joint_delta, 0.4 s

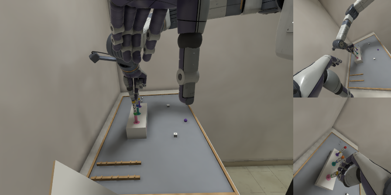R joints 87 22 -106 81 76 -107 157, 564 -186 187, 0 0 -100, -13 -99 0, 2, tips 14 36 124, 23 56 126, 6 51 124, -10 43 56, -22 42 51. L joints 42 49 -23 120 88 -76 -15, 479 151 363, 11 -23 -97, -40 88 -26, 96, tips 15 12 123, 21 -106 124, 4 -106 125, -13 -107 122, -28 -104 102. Torso joints 851. Base. Camera 493 349 408, 3 -92 -39, -100 -1 -7

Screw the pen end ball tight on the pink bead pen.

R509478482452561496553498t503507498i499492497m500501500r500500500l500500500 L495501501500500503496500 T502 B500500500
